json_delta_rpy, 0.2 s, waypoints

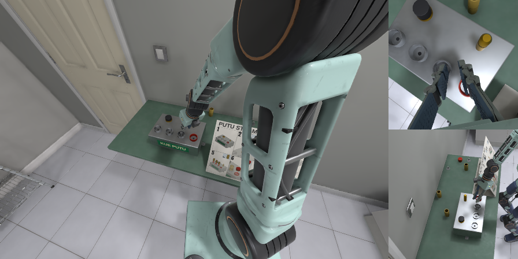R 465 199 170, 34 22 -91, 54 -84 0, 23. Camera -4 138 704, 65 3 -76, 4 -100 0

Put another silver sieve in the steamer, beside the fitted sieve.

{"arm": {"position": {"x": 17.5, "y": -49.8, "z": 13.5}, "rotation": {"roll": -0.7, "pitch": 0.8, "yaw": -7.9}, "grip": 0.19}}
